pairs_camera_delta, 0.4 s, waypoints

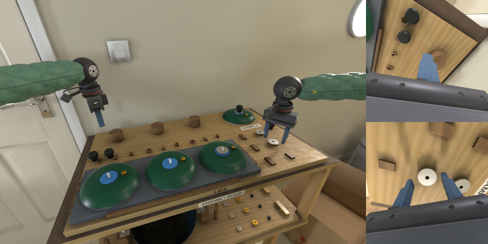R 379 64 694, 4 88 47, -72 -30 62, 58. L -330 6 679, 5 88 47, -52 -38 77, 0. Base. Camera 455, -4 -88 -47

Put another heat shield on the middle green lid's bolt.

R: position x=+0 y=+9 z=+5 | L: position x=+0 y=+0 z=+0 rotation rx=+0.0 ry=+0.0 rz=+0.1 | base forward=+0 left=+0 turn_left=+0.0
